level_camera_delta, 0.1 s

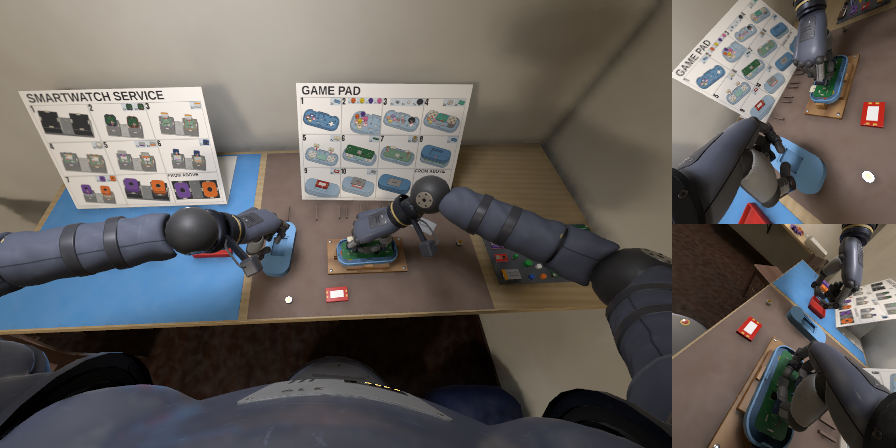R 76 616 307, 0 100 0, -100 0 -5, 6, tips 17 32 107, 18 60 108, 7 45 63, -10 43 56, -22 42 51. L -143 563 290, 0 100 0, -61 0 -79, 6, tips 18 -32 106, 18 -62 108, 6 -44 74, -10 -40 66, -22 -39 60. Base. Head 4 58. Camera 651, 0 85 53, 100 0 0

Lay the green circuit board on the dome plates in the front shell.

R500500500500500500502t500498500i500502500m500500500r500500500l501499501 L500500500500500500500t500500501i500500500m500500500r500500500l500500500 B500500500
